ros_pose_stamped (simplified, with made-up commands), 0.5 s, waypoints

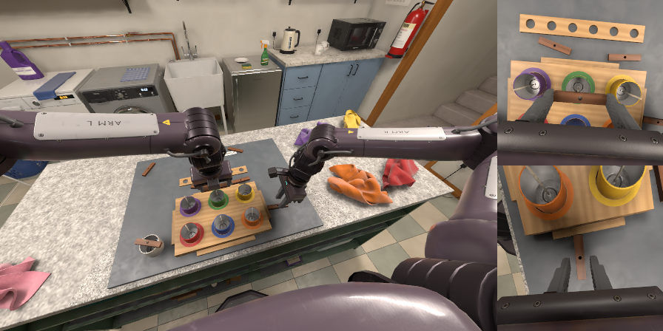R 414 -222 55, 3 26 -97, 99 -11 0, 29. L 487 -2 133, 26 0 -97, 0 -100 0, 79. Base. Camera 133 -23 599, 65 -18 -73, -26 -96 0
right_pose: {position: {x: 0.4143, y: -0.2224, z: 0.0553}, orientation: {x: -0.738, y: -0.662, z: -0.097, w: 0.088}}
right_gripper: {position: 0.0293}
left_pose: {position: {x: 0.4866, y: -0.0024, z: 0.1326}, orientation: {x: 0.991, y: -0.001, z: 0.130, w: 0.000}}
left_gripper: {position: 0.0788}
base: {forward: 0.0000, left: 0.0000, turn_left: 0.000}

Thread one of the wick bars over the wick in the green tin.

right_pose: {position: {x: 0.4148, y: -0.2205, z: 0.0513}, orientation: {x: -0.740, y: -0.660, z: -0.097, w: 0.088}}
left_pose: {position: {x: 0.4871, y: -0.0004, z: 0.1326}, orientation: {x: 0.991, y: -0.001, z: 0.130, w: 0.000}}
left_gripper: {position: 0.0693}
base: {forward: -0.0004, left: -0.0004, turn_left: 0.000}
